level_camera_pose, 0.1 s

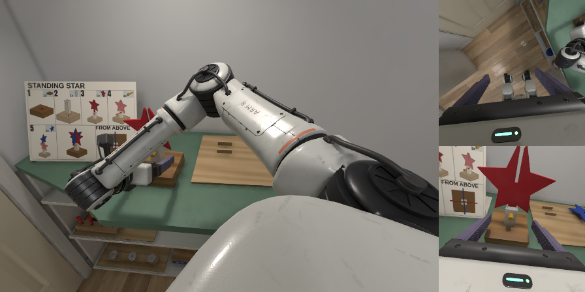R -212 386 484, 10 43 90, 99 -1 -11, 115. L -333 187 76, 0 100 0, 50 0 87, 128. Base. Head -60 35. Camera 489, 0 57 82, 100 0 0
R447597371510543590599499489115 L417547269500600500550500587128 B500500500 E500500

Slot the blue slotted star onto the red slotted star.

R454596364509554583599499490115 E501500
